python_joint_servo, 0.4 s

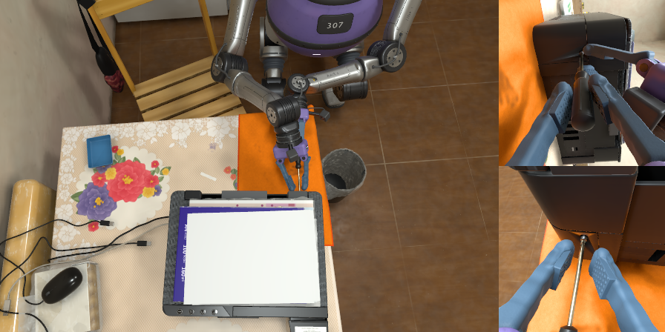R joints 54 19 -31 84 -154 73 44, 720 -187 101, 78 16 -60, -7 -94 -34, 18. L joints 54 -17 -73 64 -40 -69 3, 620 -174 85, 100 -8 0, 1 18 98, 15. Torso joints 58. Camera 1012 -321 1142, -32 0 -95, 7 100 -2
right.servo_j([0.950, 0.330, -0.540, 1.471, -2.682, 1.271, 0.761])
right.gripper.move(0.018)
left.servo_j([0.950, -0.302, -1.271, 1.116, -0.706, -1.201, 0.051])
left.gripper.move(0.015)
torso.move(0.058)

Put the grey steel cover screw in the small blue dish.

right.servo_j([0.969, 0.337, -0.584, 1.426, -2.670, 1.222, 0.779])
left.servo_j([0.954, -0.303, -1.268, 1.110, -0.705, -1.200, 0.050])
left.gripper.move(0.000)
torso.move(0.056)
